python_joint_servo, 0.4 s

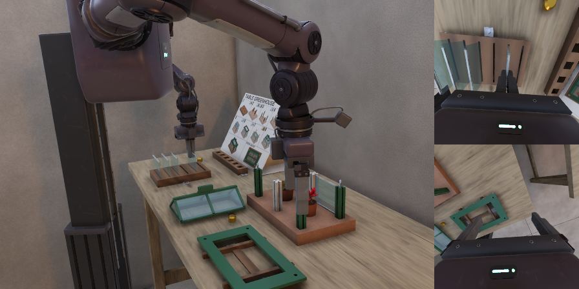R joints 106 64 -123 115 -70 -1 136, 407 -295 1082, 0 0 -100, 4 -100 0, 110. L joints 88 124 -137 106 -42 -10 0, 105 526 927, 0 -1 -100, 92 40 0, 2. Torso joints 930. Base. Camera 308 -1023 1391, -6 96 -27, 100 4 -7
right.servo_j([1.857, 1.119, -2.146, 2.006, -1.226, -0.022, 2.376])
right.gripper.move(0.110)
left.servo_j([1.543, 2.163, -2.393, 1.845, -0.742, -0.183, 0.004])
left.gripper.move(0.002)
torso.move(0.930)
base.move(0.000, 0.000, 0.000)

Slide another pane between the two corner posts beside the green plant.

right.servo_j([1.858, 1.121, -2.146, 2.007, -1.227, -0.021, 2.375])
left.servo_j([1.461, 2.223, -2.233, 1.944, -0.840, -0.181, 0.008])
left.gripper.move(0.000)
